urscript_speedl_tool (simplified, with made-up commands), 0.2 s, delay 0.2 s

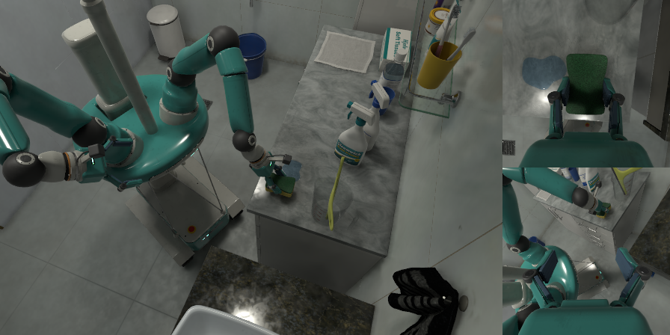R -313 674 445, 71 56 42, 28 32 -90, 96. L 62 992 556, 48 86 -16, -31 -1 -95, 52. Camera 1044, -3 85 53, 100 4 0

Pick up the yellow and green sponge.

right: speedl(in_tool([0.000, 0.000, 0.000, 0.00, 0.00, 0.00]), a=5)
right: rq_move(0)
left: speedl(in_tool([0.026, -0.064, 0.016, 0.07, -0.04, -0.04]), a=5)
left: rq_move(123)
